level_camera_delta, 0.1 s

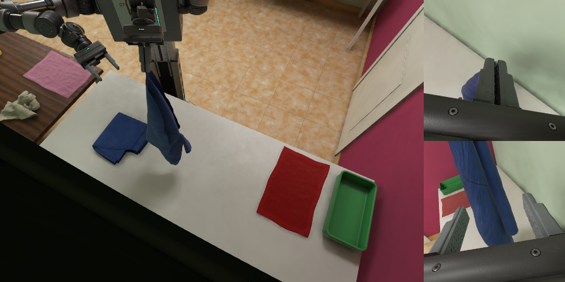R -397 684 648, 70 26 -67, -69 0 -72, 70. L -200 540 528, 2 57 -82, -100 0 -2, 3. Base. Camera 1272, 1 89 45, 100 -1 0

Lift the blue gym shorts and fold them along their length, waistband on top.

R500500500 L500499501500500500499 B500500500
